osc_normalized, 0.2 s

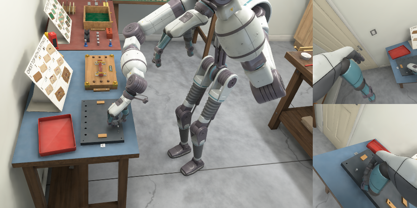R 716 122 835, 1 0 -100, 100 1 1, 0, tips 24 46 133, 27 68 135, 9 54 86. L 646 427 1414, 0 0 -100, -100 0 0, 119, tips 21 14 152, 30 -130 154, 6 -130 154. Base. Camera 1180 1110 1906, -45 -63 -64, -86 51 10

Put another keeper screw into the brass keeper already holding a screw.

[-0.001, 0.002, 0.057, 0.000, 0.000, 0.000, 1.00, 0.000, 0.000, 0.000, 0.000, 0.000, 0.000, 0.000, 0.001, -0.012, 0.000, 0.000, 0.000, 0.000, 0.000, 0.000, -1.00, 0.000, 0.000, 0.000, 0.000, 0.000, 0.000, 0.000, 0.000, 0.000, 0.000, 0.000, 0.000]
